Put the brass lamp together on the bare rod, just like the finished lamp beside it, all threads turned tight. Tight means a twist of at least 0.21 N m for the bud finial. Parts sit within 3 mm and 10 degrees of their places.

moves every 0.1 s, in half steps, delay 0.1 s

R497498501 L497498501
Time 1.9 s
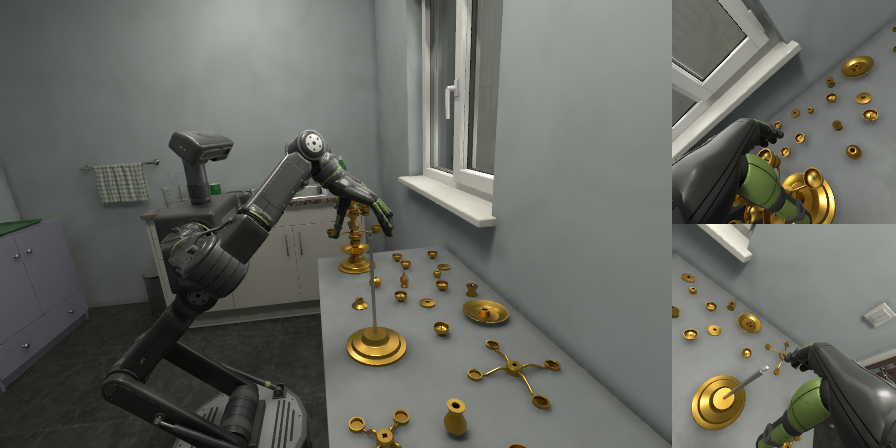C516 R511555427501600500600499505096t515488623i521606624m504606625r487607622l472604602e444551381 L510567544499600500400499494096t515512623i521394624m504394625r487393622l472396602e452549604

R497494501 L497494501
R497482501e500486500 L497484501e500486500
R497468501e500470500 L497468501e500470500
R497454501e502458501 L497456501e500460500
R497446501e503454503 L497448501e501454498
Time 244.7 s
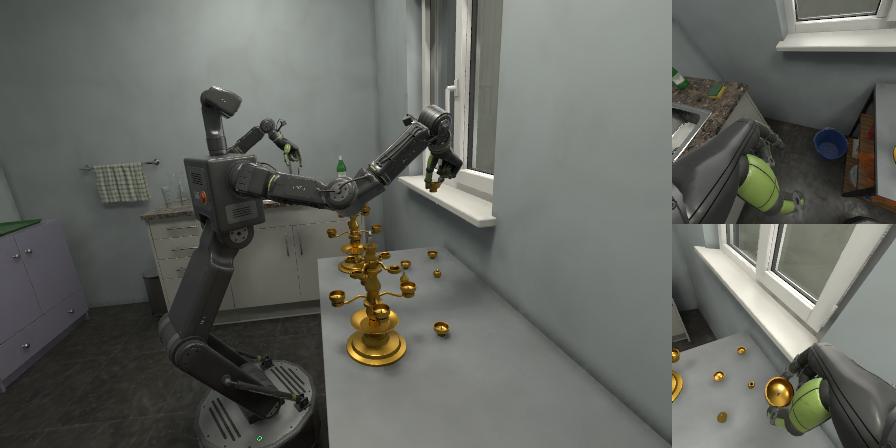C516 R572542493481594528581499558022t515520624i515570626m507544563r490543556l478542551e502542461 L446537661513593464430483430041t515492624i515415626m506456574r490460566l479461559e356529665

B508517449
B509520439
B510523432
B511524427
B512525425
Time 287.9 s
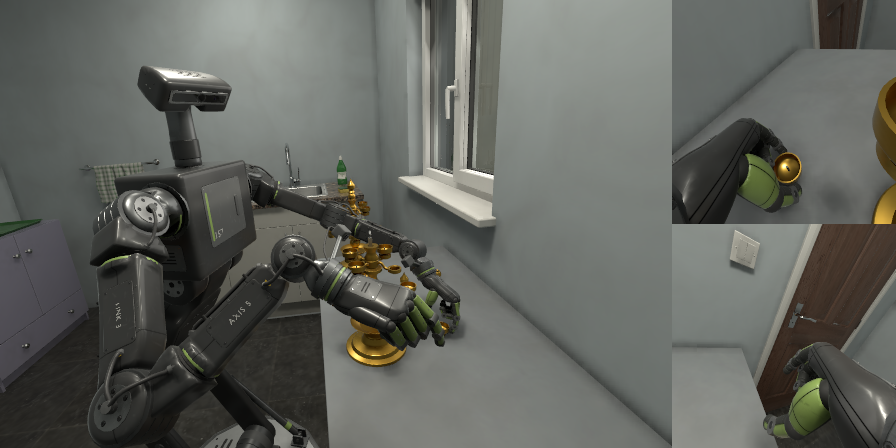C516 R526576356547588506575464444041t515508624i515585625m506543574r490540566l478539560e425584339 L562634445482594471413499550026t515482624i515426626m507456574r490460566l479461560e493571519

Lt500496500i500507499
Lt500498500i500504499
Lt500493499i501508498m500500499r500500498l500500499
Lt501487497i502512497m500500497r500500497l501500497
Lt501486497i502513497r500500497
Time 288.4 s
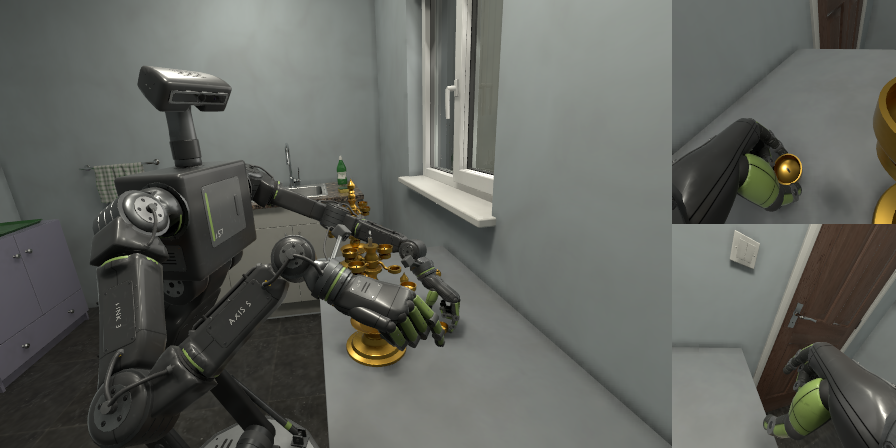C516 R526576356547588506575464444041t515508624i515585625m506543574r490540566l478539560e425584339 L562634445482594471413499550023t515481625i515430625m507456573r490460565l478461559e493571519

Lt501486497i501513497m500500497r500500497l501499497
Lm500500497r500500497
Li501514497m500500497r500500497l500500498
Lm500500497r500500497l500500498
hold
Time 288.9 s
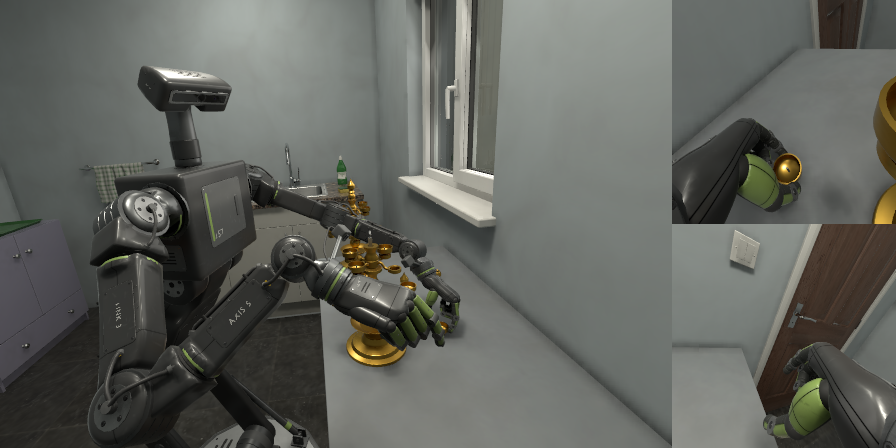C516 R526576356547588506575464444041t515508624i515585625m506543574r490540566l478539560e425584339 L562634446482594471413499550022t515480624i515430625m507456568r490460560l479460555e493571519

Lt501487498m500500497r500499497l500499498
L497492501
L497488501m500500497l500499498
L499486502
L498484499i502513497m500499498r500499499l500499499
L498480499e505486504
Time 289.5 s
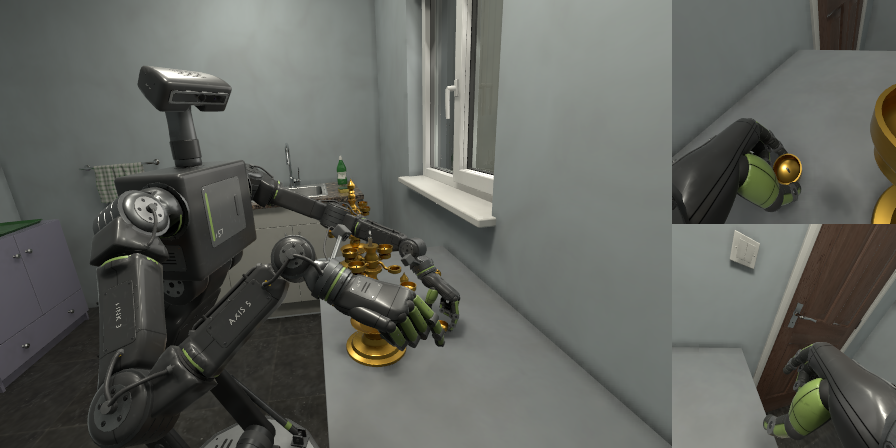C516 R526576356547588506575464444041t515508624i515585625m506543574r490540566l478539560e425584339 L563632446482594471413499550022t515480624i515430625m507456563r490459557l478459551e493570520

L500474500500502500500
L502466501500506500500r499498500
L505456497500510500500
L513442494500512500500
L513428487500516500500
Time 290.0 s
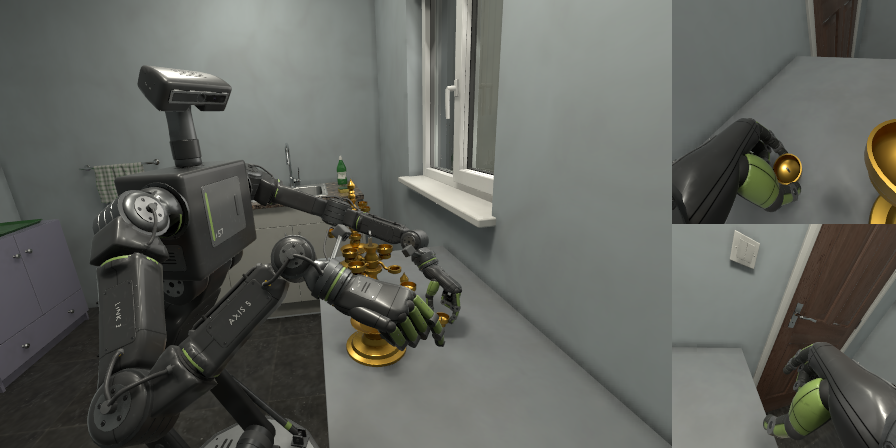C516 R526576356547588506575464444041t515508624i515585625m506543574r490540566l478539560e425584339 L563625445481594472415499553023t515480624i515430625m507455562r490457556l478458551e495567520

L507414484498520499500
L491408482500522500500
L473406485500524500500
L458406486500526500500e511460512
L449408488500526500500
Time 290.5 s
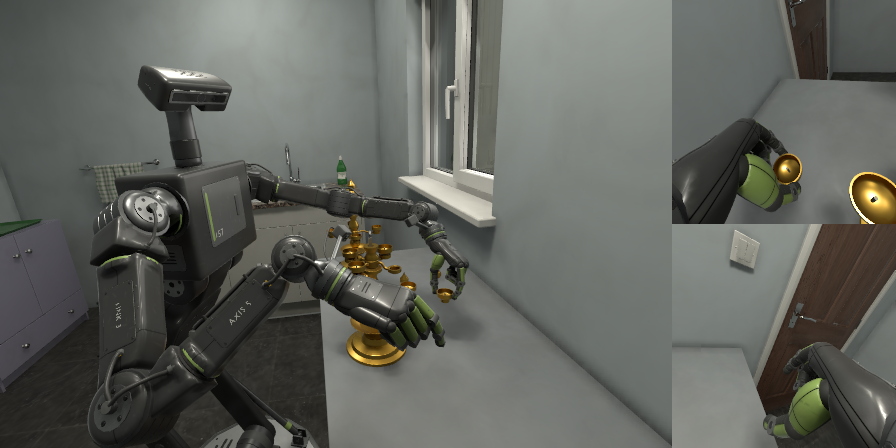C516 R526576356547588506575464444041t515508624i515585625m506543574r490540566l478539560e425584339 L563604441476594476427499568023t515480624i515430625m507455562r490457556l478458551e499558518

L444410486500526500500
L441414487500524500500
L440418485500522500500
L442424485499520502500
L444432484499518502500
